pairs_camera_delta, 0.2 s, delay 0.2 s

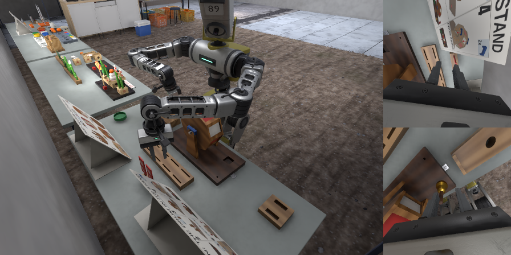R -80 -114 1137, 22 73 64, -27 -59 76, 40. L -117 102 745, 2 78 63, -96 19 -21, 29. Base. Camera 800, -1 -78 -63

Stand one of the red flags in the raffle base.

R: position x=-66 y=+5 z=+26 rotation rx=-2.7 ry=-11.0 rz=+5.5 | L: position x=-53 y=+31 z=+56 rotation rx=-0.5 ry=-17.7 rz=-13.7 | base forward=+0 left=+0 turn_left=+0.0
